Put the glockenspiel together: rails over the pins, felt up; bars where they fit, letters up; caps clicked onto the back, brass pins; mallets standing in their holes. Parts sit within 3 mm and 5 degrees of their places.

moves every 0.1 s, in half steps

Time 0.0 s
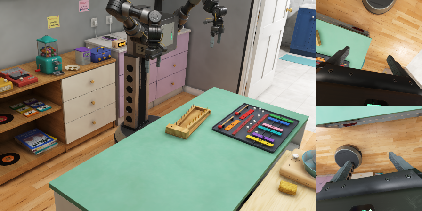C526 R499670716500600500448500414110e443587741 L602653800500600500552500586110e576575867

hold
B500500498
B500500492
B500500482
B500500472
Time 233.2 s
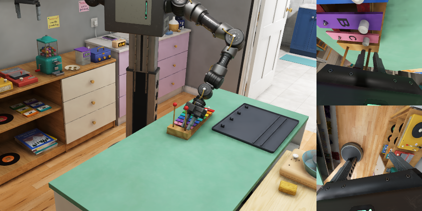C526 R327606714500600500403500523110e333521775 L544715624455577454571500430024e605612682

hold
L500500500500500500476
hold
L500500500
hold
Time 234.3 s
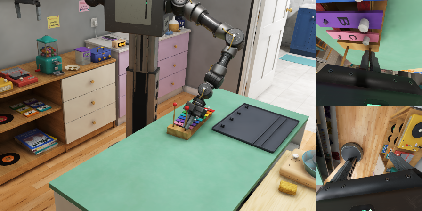C526 R327606714500600500403500523110e333521775 L544715624455576454571500430006e605612682

L504496502498500504500
L505500501
L504504500
L503508501
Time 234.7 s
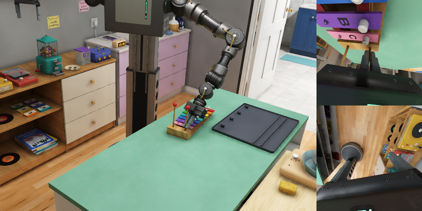C526 R327606714500600500403500523110e333521775 L545714625453575453571501430006e606612683

L501508502500500500500
hold
hold
hold
L500502500500500500518
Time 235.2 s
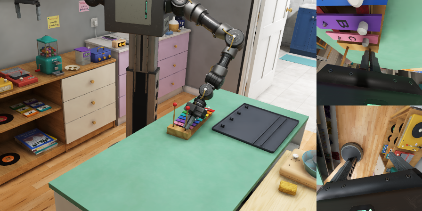C526 R327606714500600500403500523110e333521775 L545715625453575453571501430006e606613683

hold
hold
hold
hold
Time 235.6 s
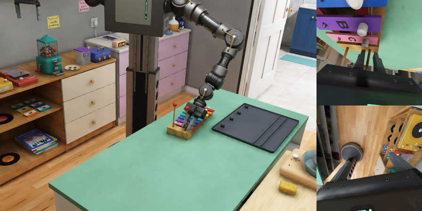C526 R327606714500600500403500523110e333521775 L545716625453575453571501430024e605613683

L500498500
L500498500
hold
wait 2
L510488510
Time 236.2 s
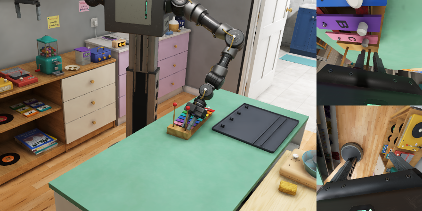C526 R327606714500600500403500523110e333521775 L545715625453575453571501430024e606613683

L523474524502500499500
L543456542504500495500
L551446553508500491500
L555442556516500484500
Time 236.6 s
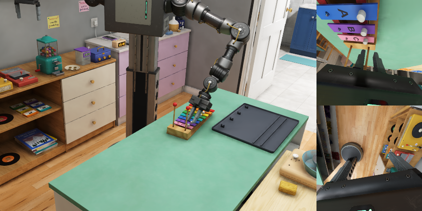C526 R327606714500600500403500523110e333521775 L553707633457578456572500430024e612605689

L550444552523502480500
L543452542524502477500
L537460536520500479500
L528470528515500487500
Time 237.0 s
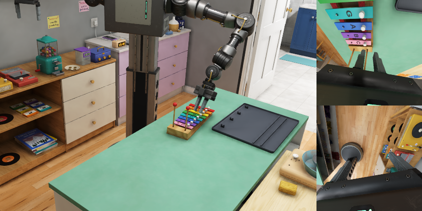C526 R327606714500600500403500523110e333521775 L561698641468589467571500430024e618594695

L521480520509500492500
L510488510
L505496504
hold
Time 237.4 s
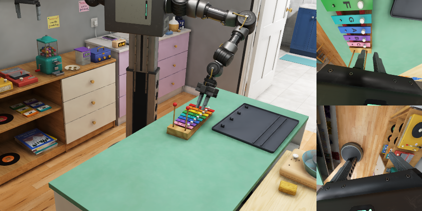C526 R327605714500600500403500523110e333521775 L563696643470590470571500430024e620592696

hold
hold
hold
hold
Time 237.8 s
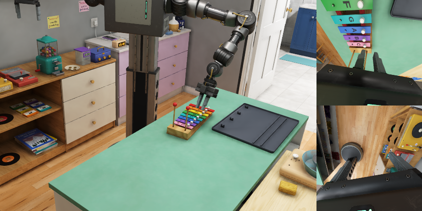C526 R327606714500600500403500523110e333521775 L563696643470591470571500430024e620592696

hold
hold
hold
hold
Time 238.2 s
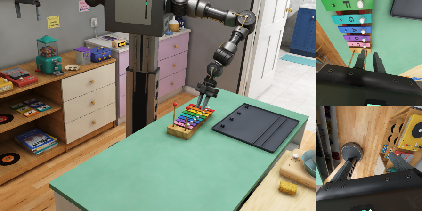C526 R327606714500600500403500523110e333521775 L563696643470591470571500430024e620592696

done
